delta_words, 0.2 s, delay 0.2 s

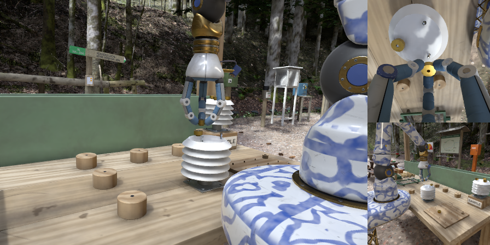R 47 89 620, 0 100 0, -3 0 -100, 17, tips 0 -17 146, 14 8 146, -16 8 146. Camera 266, 1 16 99, 100 -4 0

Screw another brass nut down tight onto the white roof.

R right 4 down 15 away 2 tipaway 0 close 15t500510496i486493492m515493493
